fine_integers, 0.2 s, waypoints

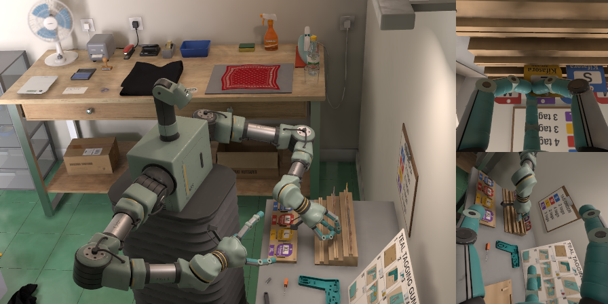R 404 -221 277, 31 93 -20, 89 -21 40, 142, tips 0 -82 147, 71 41 147, -71 41 147. L 573 96 76, 68 20 -71, -58 73 -35, 1, tips 0 9 132, 9 -4 133, -6 -4 146. Base. Camera 875 -1336 1383, -36 75 -55, 92 38 -8
40356,-22051,27748,-14116,-15635,-15750,14210,0,-8182,14668,7068,4080,14674,-7072,4081,14673,57341,9609,7586,-9275,21713,-1172,97,0,914,13247,863,-438,13263,-553,-367,14556,0,0,0

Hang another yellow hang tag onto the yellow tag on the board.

40343,-22054,27755,-14112,-15625,-15755,14210,0,-8180,14669,7067,4080,14675,-7068,4079,14675,56478,9595,9601,-9408,22243,-1198,17,0,937,13296,858,-487,13201,-353,-167,14356,1,-1,0
